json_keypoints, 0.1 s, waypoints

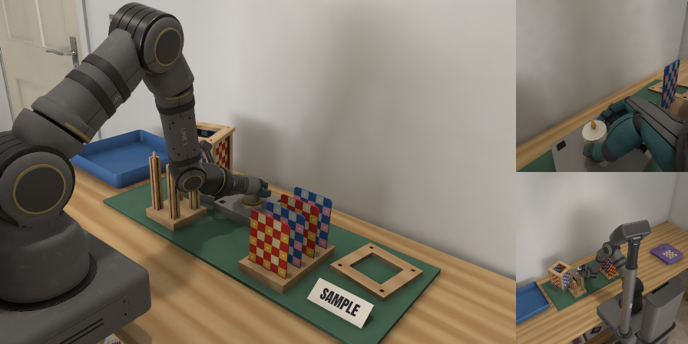R 585 50 67, 69 40 -60, 50 -86 -1, 36, tips 13 14 105, 18 63 106, 3 62 106. Base. Camera -167 -582 559, 71 58 -41, 64 -77 3
{"arm": {"points": [502.5, 1.4, 139.8, 570.8, 74.2, 67.6, 599.1, 25.5, 67.1], "thumb": [12.6, 13.6, 104.8], "index": [17.9, 62.7, 105.6], "middle": [3.4, 62.3, 105.9]}, "base": [0.0, 0.0, 0.000]}

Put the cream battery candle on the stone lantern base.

{"arm": {"points": [502.4, 1.4, 139.3, 569.9, 75.7, 67.1, 599.8, 24.2, 66.6], "thumb": [12.6, 12.5, 104.9], "index": [17.9, 65.4, 105.7], "middle": [3.4, 65.0, 105.9]}, "base": [0.9, 0.7, 0.000]}
